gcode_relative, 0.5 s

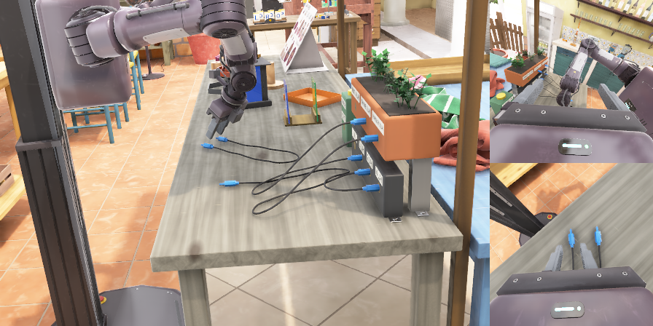R 352 10 856, -36 44 -82, 77 64 0, 34. L 449 80 1235, -6 -98 -19, -98 2 18, 110. Base. Camera 150 -1510 1342, 17 92 -36, 97 -21 -8

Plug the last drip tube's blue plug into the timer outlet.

T1 G91 G1 X-12.1 Y14.6 Z-28.6 A0.0 B0.1 C0.5 S33.9
